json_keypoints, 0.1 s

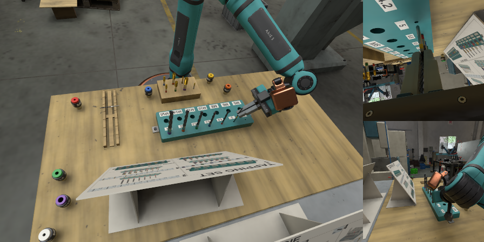R 510 8 86, -14 -80 -59, 98 -18 0, 4. Camera 751 -438 627, -46 33 -83, 45 89 11
{"arm": {"points": [526.7, 103.5, 156.4, 497.9, 10.1, 85.8, 521.2, 5.9, 85.8]}}

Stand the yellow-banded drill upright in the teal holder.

{"arm": {"points": [526.3, 103.4, 151.8, 499.2, 9.6, 81.2, 519.1, 6.1, 81.2]}}
